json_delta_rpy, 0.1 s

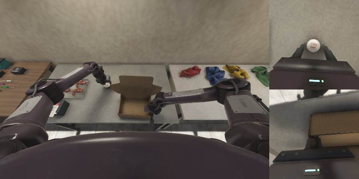R 390 -129 825, 30 -2 -95, 5 100 0, 9. L 636 269 863, 26 2 -97, 7 -100 0, 69. Base. Head 0 57. Camera 125 0 1555, 54 0 -84, 0 -100 0

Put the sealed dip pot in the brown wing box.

{"right": {"grip": 0.06}, "left": {"position": {"x": 0.4, "y": 0.2, "z": -9.3}}}
